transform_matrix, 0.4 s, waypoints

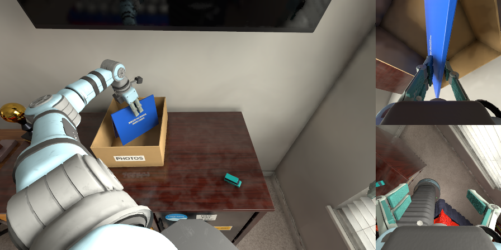R 553 -211 266, 0 0 -100, 0 -100 0, 120. L 341 648 207, 24 15 -96, -8 99 14, 23. Camera 78 59 711, 50 49 -71, 70 -71 0
right matrix: 1.000 0.000 -0.001 0.553 0.000 -1.000 0.000 -0.211 -0.001 0.000 -1.000 0.266; gripper: 0.120
left matrix: -0.968 -0.084 0.238 0.341 -0.047 0.987 0.154 0.648 -0.247 0.138 -0.959 0.207; gripper: 0.023

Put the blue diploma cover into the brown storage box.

right matrix: 1.000 0.000 -0.001 0.553 0.000 -1.000 0.000 -0.212 -0.001 0.000 -1.000 0.266
left matrix: -0.961 -0.102 0.256 0.337 -0.075 0.991 0.113 0.653 -0.265 0.090 -0.960 0.147; gripper: 0.000
